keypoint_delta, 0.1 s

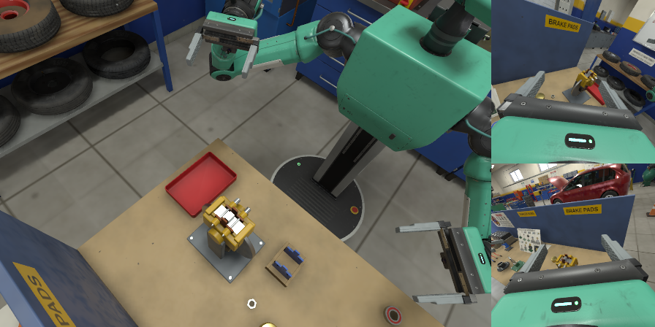R -22 389 467, -25 18 -95, -96 4 26, 110. L 360 497 95, -98 19 -4, -7 -14 99, 110. Base. Camera 909, 8 86 51, 100 -9 0

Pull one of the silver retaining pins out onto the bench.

R501500500500499500500499500 L501500499499500501499501501 B485446509
